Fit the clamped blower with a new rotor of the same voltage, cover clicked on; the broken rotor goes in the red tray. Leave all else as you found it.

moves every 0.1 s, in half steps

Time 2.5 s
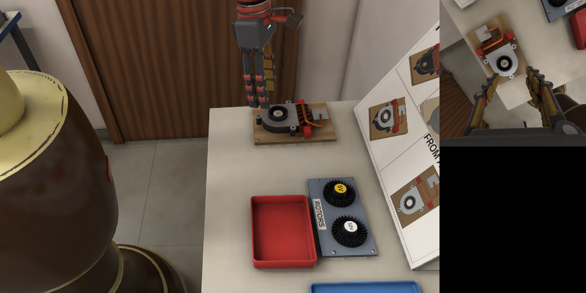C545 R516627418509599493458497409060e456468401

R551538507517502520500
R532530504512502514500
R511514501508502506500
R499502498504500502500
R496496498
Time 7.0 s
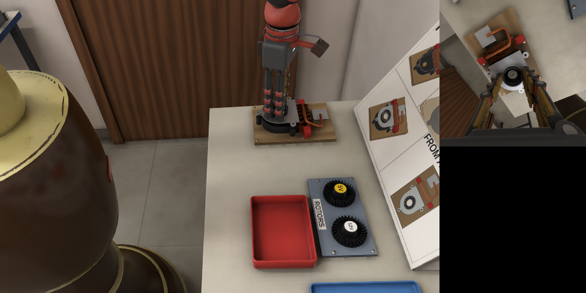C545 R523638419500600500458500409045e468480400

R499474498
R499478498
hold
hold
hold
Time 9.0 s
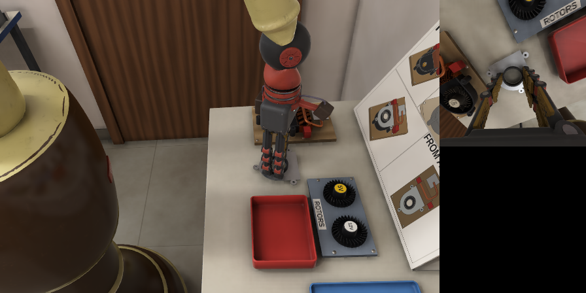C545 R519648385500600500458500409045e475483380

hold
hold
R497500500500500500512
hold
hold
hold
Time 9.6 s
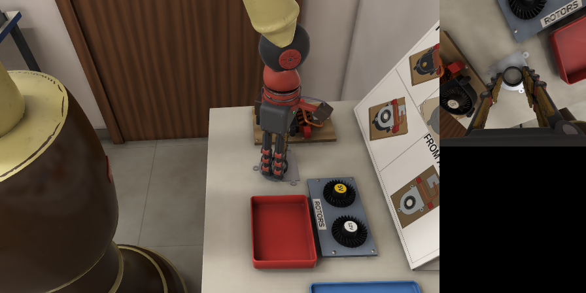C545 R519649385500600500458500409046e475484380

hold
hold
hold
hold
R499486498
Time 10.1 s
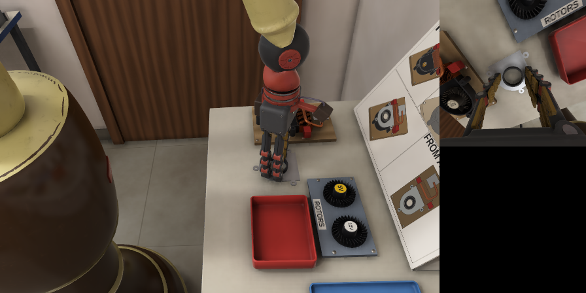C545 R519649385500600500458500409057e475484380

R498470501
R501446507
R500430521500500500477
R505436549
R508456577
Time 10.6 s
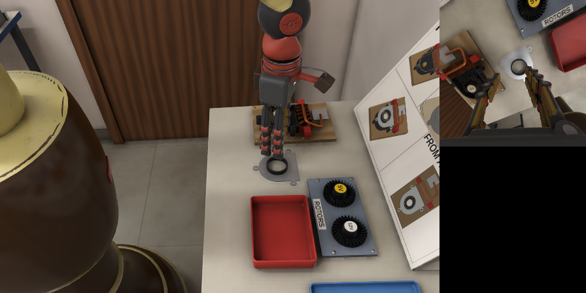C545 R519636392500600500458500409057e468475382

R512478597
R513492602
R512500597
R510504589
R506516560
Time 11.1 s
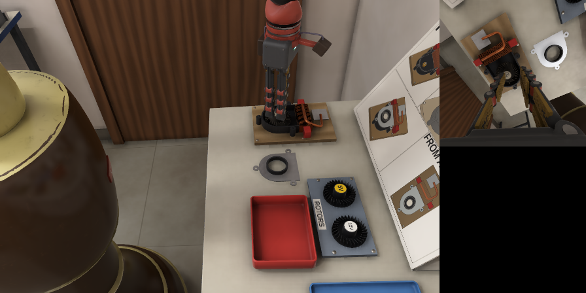C545 R522635417500600499458499409034e467478397

R501530528
R500532506
R499524498
R499510498
hold
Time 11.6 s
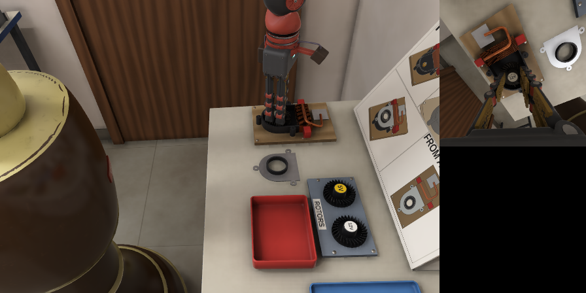C545 R523642419500600500458500409034e470483400

hold
R499496498500500500466
hold
hold
hold
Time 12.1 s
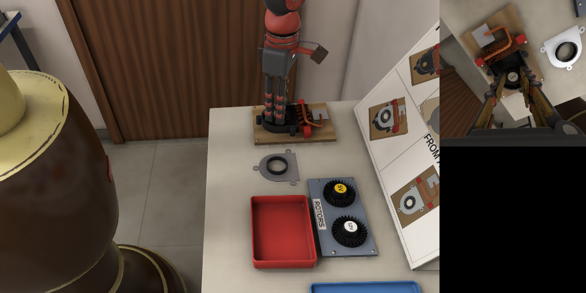C545 R523642420500600500458500409033e470483400

hold
hold
hold
hold
hold
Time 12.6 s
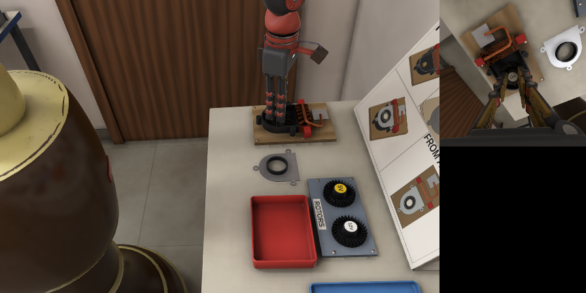C545 R523642420500600500458500409023e470483400

hold
hold
hold
R500484497
R499468496
R497448481
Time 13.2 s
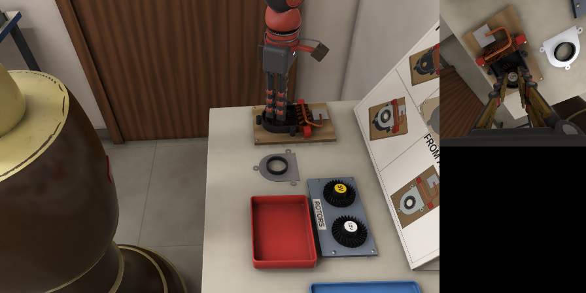C545 R523639419499600500458500409022e469481400

R495442460
R492458426
R490480398
R488496384
R490498383500500500500
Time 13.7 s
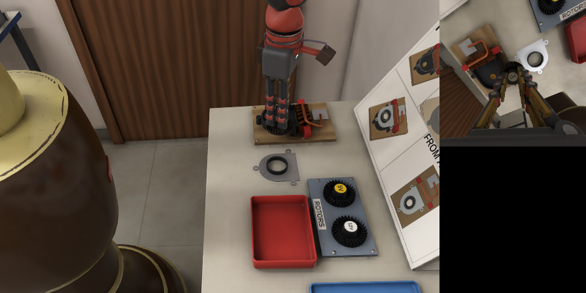C545 R521631400500600500458500409022e465473387

R488496384
R487496385
R487496385
R489498386
R489498386
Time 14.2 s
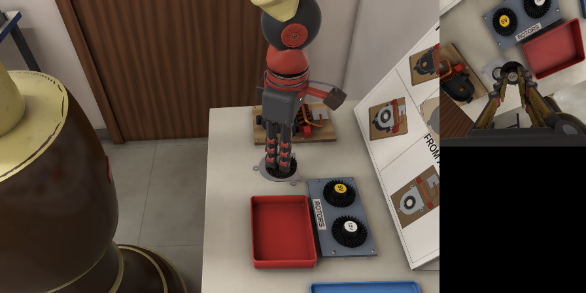C545 R519631370500600501458501409022e465471369

R488498387
R489500394
R489506407
R494518440
R497524471
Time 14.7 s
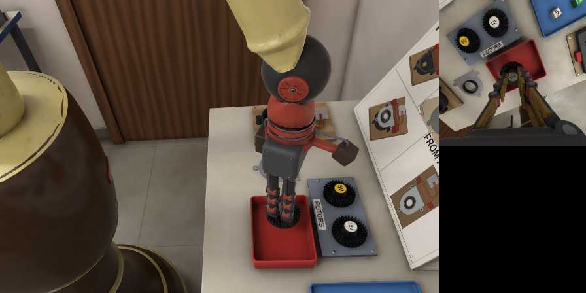C545 R517633345500600501458501409022e465473354

R499518496
R498504501
hold
hold
hold
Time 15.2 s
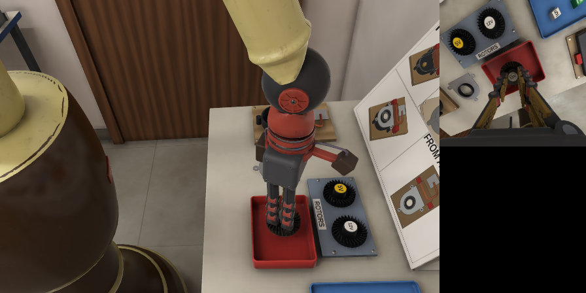C545 R517636344500600500458500409022e466475354

hold
R498496504
hold
hold
hold
R498506501
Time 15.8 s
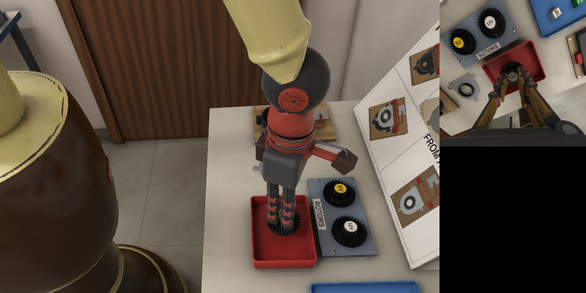C545 R517636344500600500458500409022e466475354

R498518501
R498530501
R498536501
R498530501
R498520501
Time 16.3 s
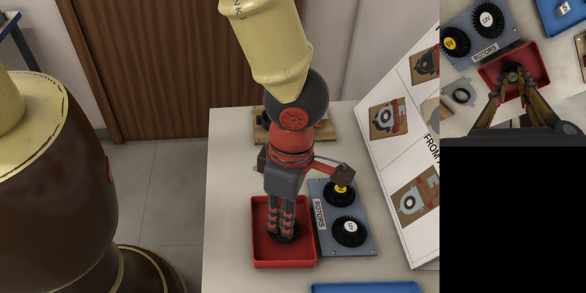C545 R517644344499600500458500409022e470480353

R496506501
hold
hold
hold
R498498501500500500514
hold
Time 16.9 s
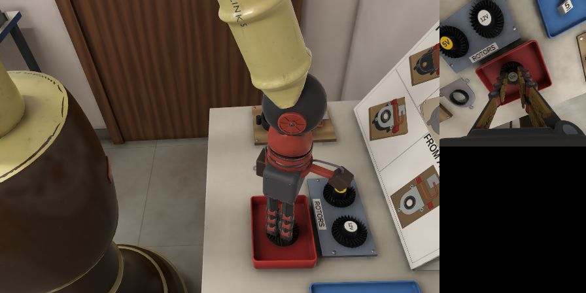C545 R517645344500600500458500409022e471481353

hold
hold
R498496501
hold
hold
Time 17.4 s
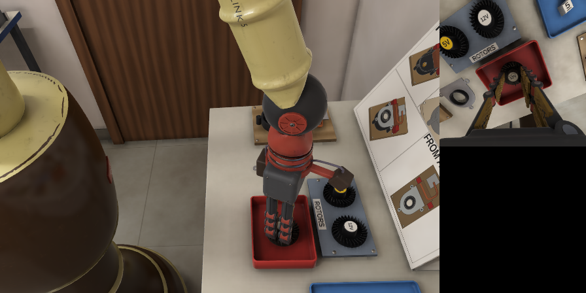C545 R517645344500600500458500409036e471481353

hold
R498482501
R503466500
R524452501
R548450498
R581464497
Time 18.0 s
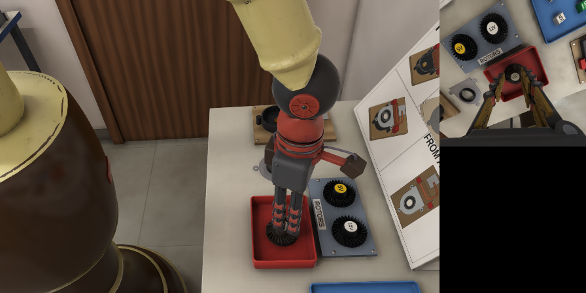C545 R522637344500600500458500409036e469478354

R603484494
R604500496
R595500495
R563504497
R533510498
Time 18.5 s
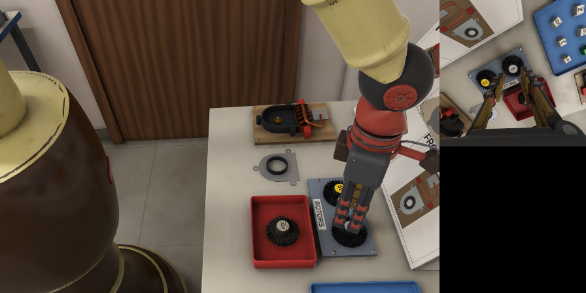C545 R547636343499600500458499409036e477488354

R508508501
hold
R498496501
hold
hold
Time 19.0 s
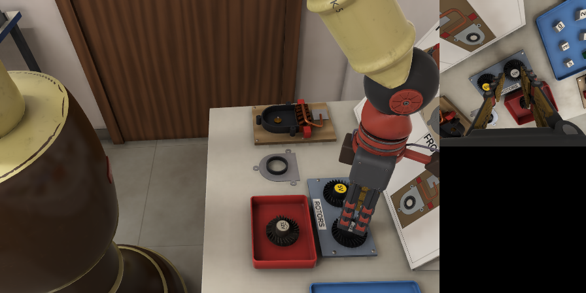C545 R548638343500600500458500409036e478489354

R496504498
R493510495
R493516495
R495518497
R494518500
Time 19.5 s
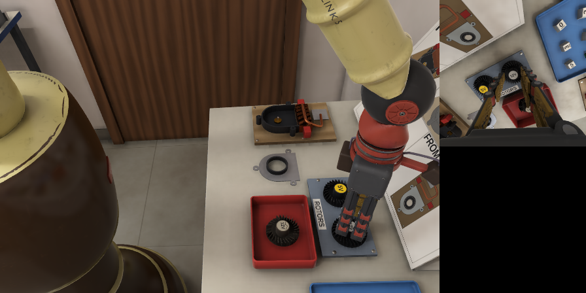C545 R547641342500600500458500409036e480492353

R496514501
R498506501
hold
hold
R497496500500500500464
hold
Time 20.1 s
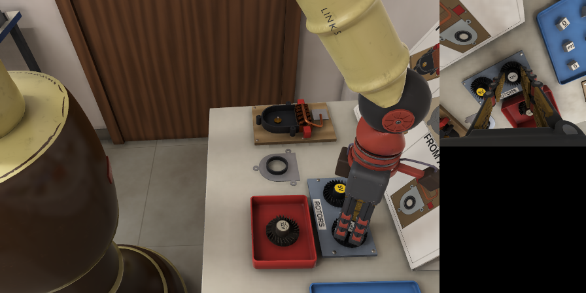C545 R547644342500600500458500409036e480493353

R498496501
hold
hold
hold
hold
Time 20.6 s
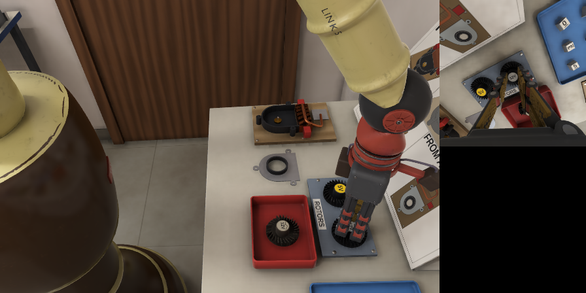C545 R547644342499600500458500409023e481493353

hold
hold
hold
R498482501
R497466503
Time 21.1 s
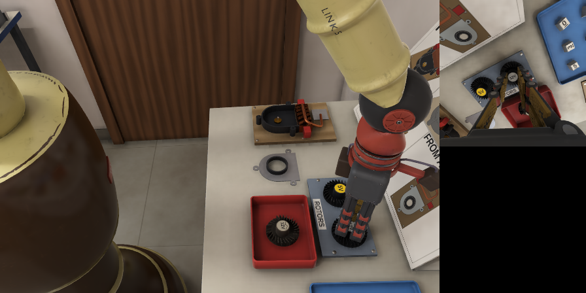C545 R547644342499600500458500409022e480493353

R493444514
R486436530
R479446562
R471470590500500500500
R467488604
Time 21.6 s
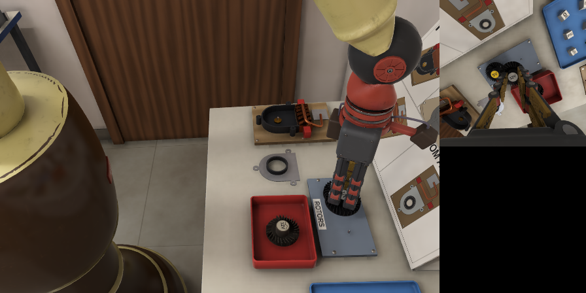C545 R543631353500600500458500409022e474482361

R467494607
R466498605
R466498605
R466496605
R466494608
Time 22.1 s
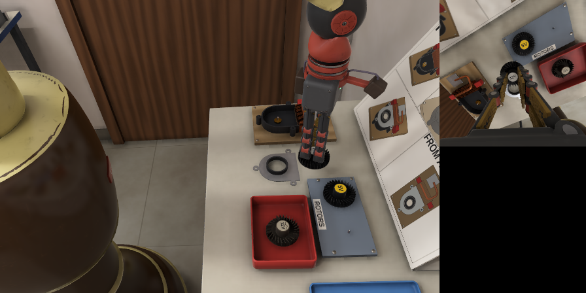C545 R535631381500600499457500409022e470478376

R464496606
R467498607
R467498604
R468498601
R471508593
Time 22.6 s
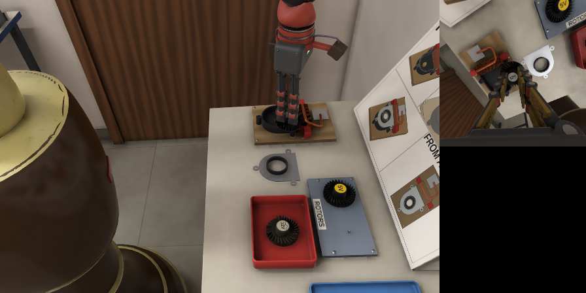C545 R526631408500600499457500409022e466477392

R475518579
R483528548
R493526519
R497516500
hold
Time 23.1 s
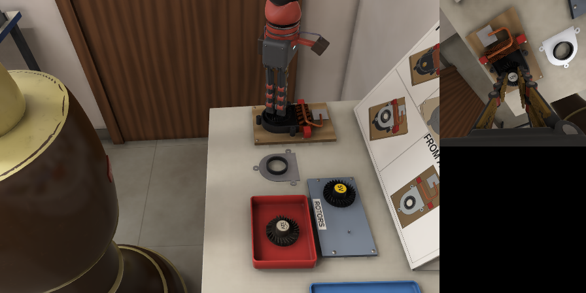C545 R523637420500600500457500409022e467481399

hold
R499496498
hold
hold
hold
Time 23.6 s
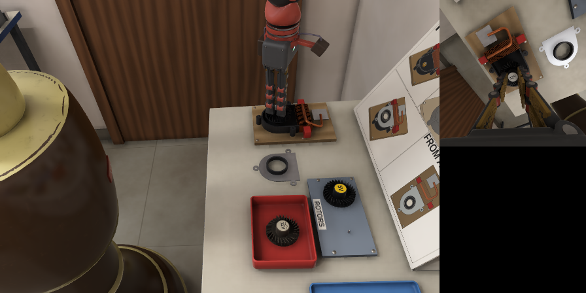C545 R523638420500600500458500409022e467481399

R500496494
hold
hold
hold
R499504498
R497510497
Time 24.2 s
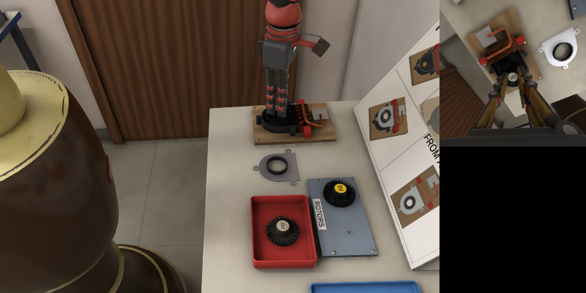C545 R523638420500600500458500409022e467481399

R497512497
R499510498
R499510498
R499510498
R500506497
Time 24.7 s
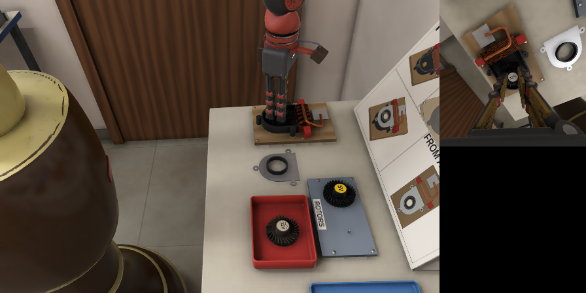C545 R523642420500600500458500409022e469483400

hold
hold
R499500498499500498511
hold
hold
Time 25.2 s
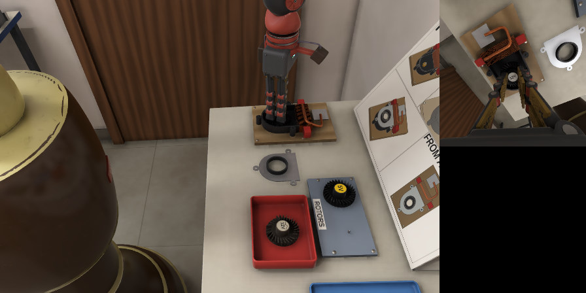C545 R523642420500600500458500409022e469484400

hold
hold
hold
hold
hold
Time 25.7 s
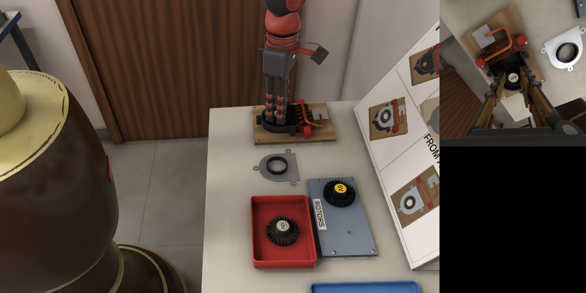C545 R523642420500600500458500409033e469484400

hold
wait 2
R497486497
R498474494
R496462477
R494460456500500500527
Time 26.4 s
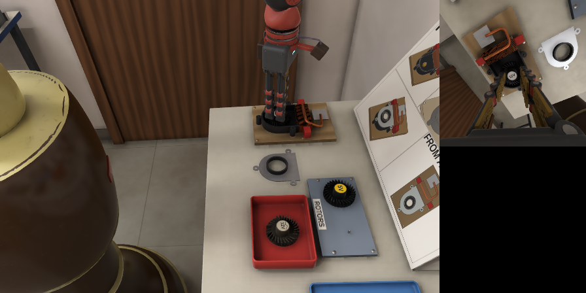C545 R522638418500600500458500409033e467481398

R490472427
R489488410
R485498399
R488498403
R487504411500500500500
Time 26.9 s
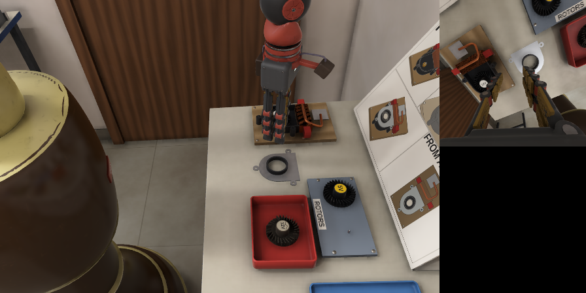C545 R520635396500600500458500409049e466476385

R490510427
R492518454
R496520480
R497514497
hold
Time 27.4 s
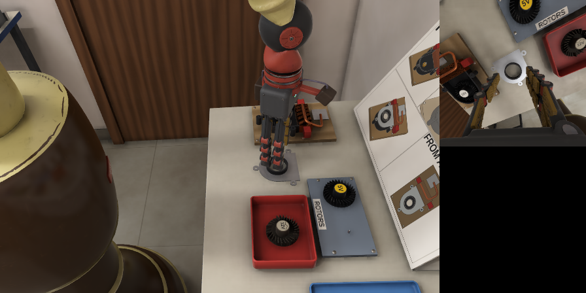C545 R519640385500600500458500409060e468478379

hold
hold
hold
hold
R499508498
